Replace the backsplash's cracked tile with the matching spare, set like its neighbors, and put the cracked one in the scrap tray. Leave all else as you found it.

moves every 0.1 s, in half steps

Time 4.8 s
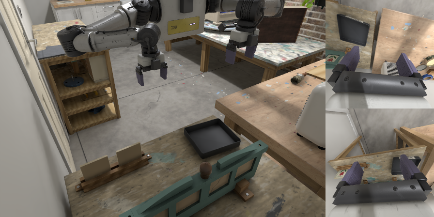C535 R489598442500600500587500550094e411562461 L576578444500600500587500550094e625542509

hold
R500496500 L500496500
R500486500e500486500 L500486500e500486500
R500472500e500470500 L500472500e500470500
R500460500e500460500 L500458500e500460500
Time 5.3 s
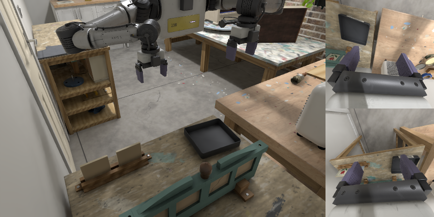C535 R489594442500600500587500550094e411559461 L576574444500600500587500550094e625538509

R500450500e502458499 L500450500e500456500
R500450500e502458499 L500450500e499454498
R500456500e500458500 L500458500e500458500
R500462500e500458500 L500462500e500460500
R500462500e500460500 L500462500e500460500
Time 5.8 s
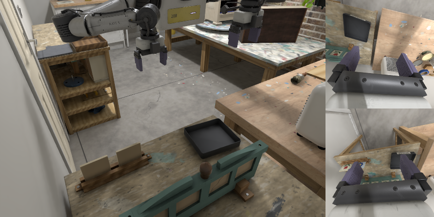C535 R489581442500600500587500550094e411547461 L576561445500600500587500550094e625526509

R499460498e500462500 L500460500e500462500
R500462500e500462500 L500462500e500462500
R500460500e500460500 L500462500e500462500
R500460500e500460500 L500460500e500460500
R500462500e500462500 L500462500e500462500
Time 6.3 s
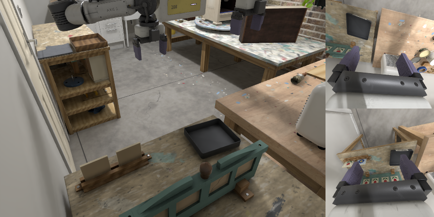C535 R489570442500600500587500550094e411536461 L576550445500600500587500550094e625516509

R500466500e500464500 L500464500e500464500
R500472500e500466500 L500472500e500468500
R500482500e498472501 L500484500e500476500
R500494500 L500494500
hold
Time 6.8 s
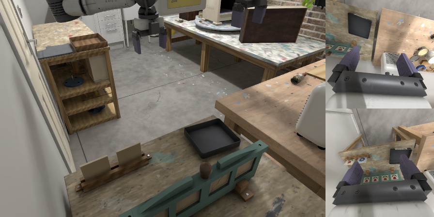C535 R489566442500600500587500550094e411529461 L576546444500600500587500550094e625508509

hold
hold
hold
B502500497
B509500490
B518500479
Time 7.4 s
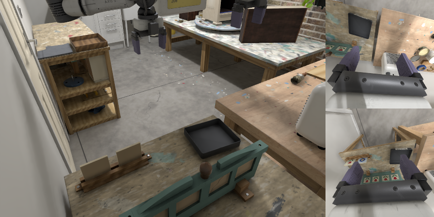C535 R488566441500600500587500549094e410529461 L575546443500600500587500549094e625509507

B528500467
B537501456
B546503447
B553505439
B558508433
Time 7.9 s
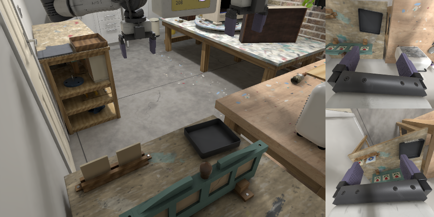C535 R478566430500600500594500533094e404529463 L563546416500600500594500533094e623509471

B562512428
B564516425
B565520423
B563523424
B559526427
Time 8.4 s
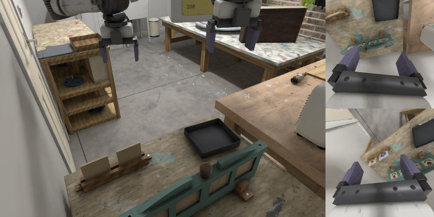C535 R465565418500600500600500505094e403529471 L543545381500600500600500505094e616509416

B554528431
B548528436
B540526443
B533523452
B525520462
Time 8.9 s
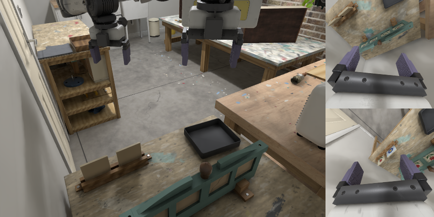C535 R458565415500600500598500482094e411529480 L526545361500600500598500482094e605508379

B517515473
B510509484
hold
hold
R511506488500510500460 L507516512497500500462 B500500500
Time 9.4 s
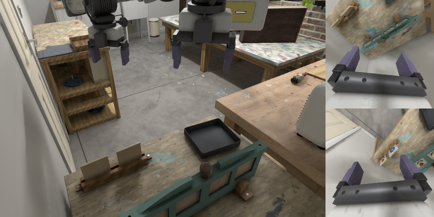C535 R458565415500600500597500477094e414529483 L522545357500600500597500477094e603508371

R526510472500522500460 L516532523492502499500
R545518451500536500460 L530552535487502500500
R557524437500548500500 L537564547484502500500
R565528430500556500464 L540574553483504498500
R567528426500558500500 L541574554483504498500
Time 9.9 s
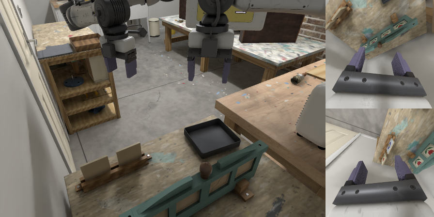C535 R470571401500600500582500443066e420539464 L530560367501599488597496474065e611515369

R568528425500558500500 L541574554482502499500
R568530425498558501500e550524412 L541576554482502499500e523528500
R568530425498558501500e549510417 L539576556483504498500e516528497
R565528425499560498500e556518422 L539574556483504498500
R565528425499560498500e564526426 L541574554483504498500
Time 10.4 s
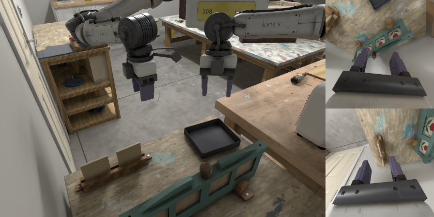C535 R488579380500600500540500408048e434547439 L541581382501596471596491473056e617524369

R567528426500558500500e569526429 L541574554483504498500
R568528425498558501500e574524433 L541574554482504499500
R568528425498560501500e578522438 L539574556482504499500
R567530426497558500500e580518443 L541574557483502498500
R567530426497558500500e583514447 L541574554483502498500
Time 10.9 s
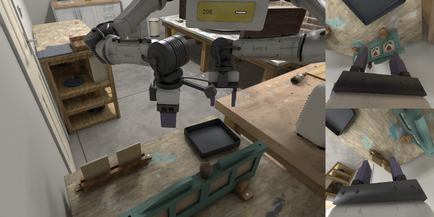C535 R507587360500600500485500401048e455553421 L553601397501589455595485472056e615538371

R565530425500560500500 L540572553482504499500
R565528425500558500500 L537566550483504498500
R563526429497556500500 L528550539489502499500
R559526433497552500500 L518536526492500499500
R543520448497540500500 L510518512
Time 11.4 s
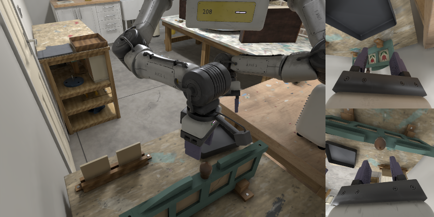C535 R524594340500600501437501422048e480554409 L561617409500582443594481472056e612553376

R527512466497526500500
R509506483500512500500 L498500501
R503502495500504500500
R500500500
hold
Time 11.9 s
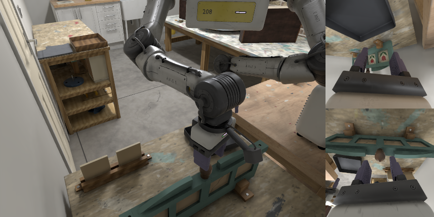C535 R528596336500600500428500431048e487553406 L562617410500582443594480472056e612554377

hold
hold
R499500498
hold
hold
hold
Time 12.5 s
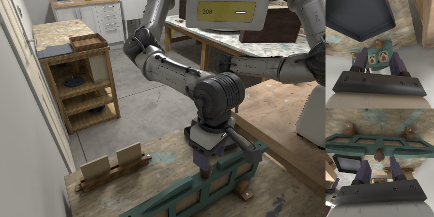C535 R528596336500600500428500431048e487553406 L561617410500582443594480472056e612554377

R500516503
R498536504
R498550504
R500550503
R500546503
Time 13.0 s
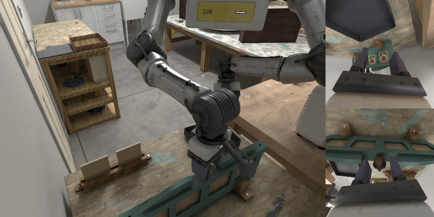C535 R528606336500600500428500431048e488557408 L562617410500582443594480472056e612554377

R500536500
R500522500
hold
hold
R497500500500500500460
R498500501500500500460
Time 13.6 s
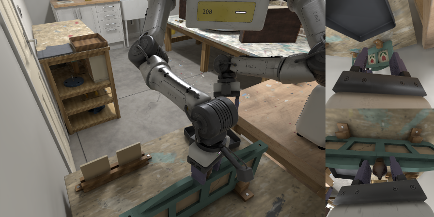C535 R528610336500600500428500431048e490559409 L561617410500582443594480472056e612554377

R500500500500500500460
hold
hold
R500498500500500500460
R500500500500500500467
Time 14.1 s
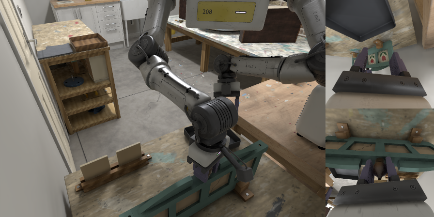C535 R528610336500600500428500431031e490559409 L562617410500582443594480472056e612554377

hold
hold
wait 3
R500500500500450500500
R500498500500402500500
R500500500500384500500
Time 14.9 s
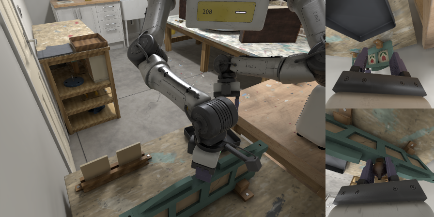C535 R528610336500600500467500406030e489558408 L562617410500582443594480472056e612554377

R500500500500382500500e489480493
R500500500500382500500
R500500500500382500500
R500500500500382500500
R500498500500382500500
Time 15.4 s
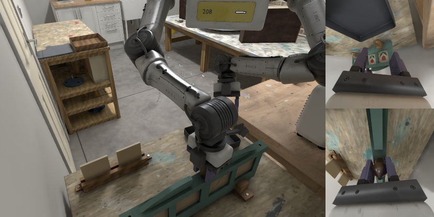C535 R528610336500600500570500429030e487554407 L561617410500582443594480472056e612554377

R500498500500382500500e492484496
R500498500500380500500
R500498500500382500500
R500500500500382500500
R500500500500382500500e495484494
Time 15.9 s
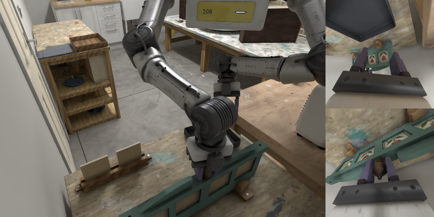C535 R528610336500600500595500531030e486551406 L561617410500582443594480472056e612554377

R500498500500382500500
R500498500500382500500
R500498500500382500500
R500498500500382500500
R500500500500382500500e499486496
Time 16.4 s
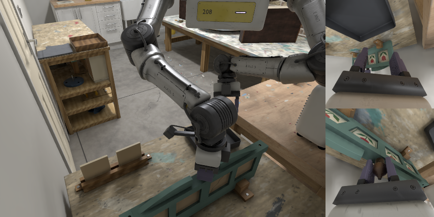C535 R528610336500600500514500599030e485549405 L561617410500582443594480472056e612554377

R500500500500380500500
R500500500500380500500
R500498500500382500500
R500498500500382500500e498488497
R500500500500382500500
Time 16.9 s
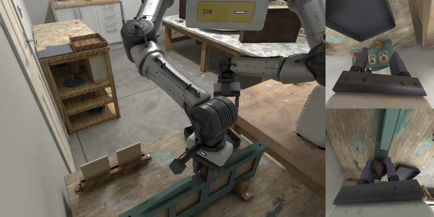C535 R528610336500600500417500556030e485546404 L562617410500582443594480472056e612554377

R500500500500382500500
R500500500498382501500
R500500500498390501510e498490497
R500500500500430500500
hold
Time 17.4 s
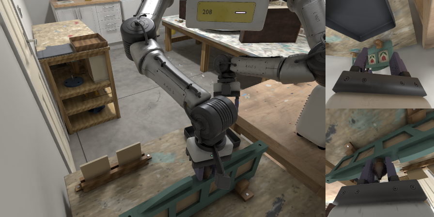C535 R528610336500600500404500474032e485544403 L561617410500582443594480472056e612554377

hold
hold
hold
R500498500500508500500
R500500500500548500500
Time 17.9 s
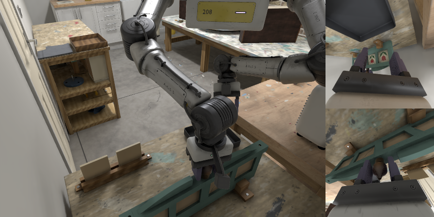C535 R528610336500600500402500480040e485544403 L562617410500582443594480472056e612554377

R500500500500594500500
R500500500500614500500
R500500500500618500500e500502503
R500500500500618500500
R500500500500618500500
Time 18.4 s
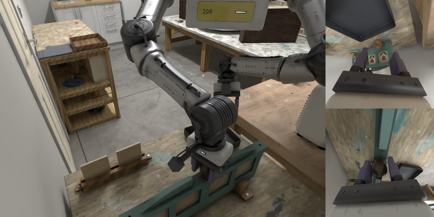C535 R528610336500600500435500576040e485545404 L561617409500582443594480472056e612554377

R501502502500618500500
R500500500500618500500e501504502
R500500500500618500500
R499500498500618500500
R500502500500618500500
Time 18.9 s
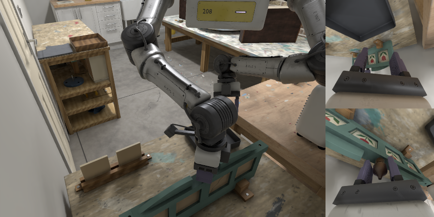C535 R528610336500600500540500592040e485548405 L561617410500582443594480472056e612553377

R501500502500618500500e500508503
R500500500500618500500
R499498498500620500500
R500500500500620500500
R501500502499618498500e498508504
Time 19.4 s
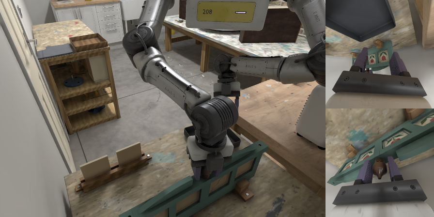C535 R528610336500600500600500504040e486551405 L562617410500582443594480472056e612554377

R500500500499618498500
R497500500500610500460
R500502500500568500500
R501500502500524500500
hold
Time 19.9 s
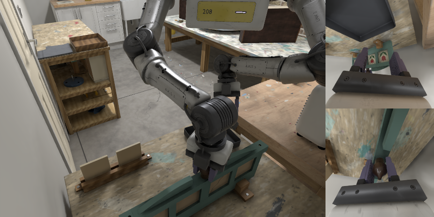C535 R528610336500600500583500444030e486553406 L562617409500582443594480472056e612554377

hold
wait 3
R500500500500450500500
R500500500500402500500
R500500500500384500500e495482494
R500500500500382500500
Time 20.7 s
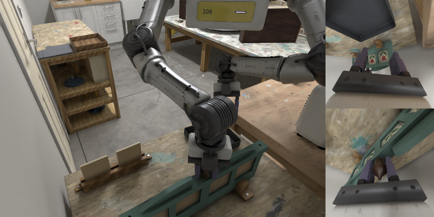C535 R528610336500600500600500498030e486551406 L561617410500582443594480472056e612554377

R500500500500382500500
R500500500500382500500
R500500500500382500500
R500500500500382500500e498484494
R500500500500382500500
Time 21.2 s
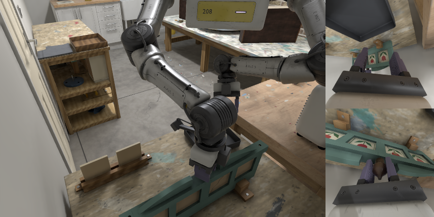C535 R528610336501600500546500589030e485548405 L561617410500582443594480472056e612554377

R500500500498382501500
R500500500498380501500
R500500500498380501500
R500500500498382501500e499488496
R500500500498382501500
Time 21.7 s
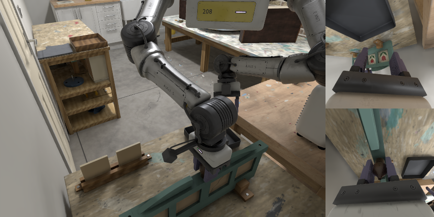C535 R528610336500600500440500580030e485546404 L561617409500582443594480472056e612553377

R500500500498382501500
R500500500500382500500
R500500500500382500500e498490497
R500500500500388500510
R500500500500430500500
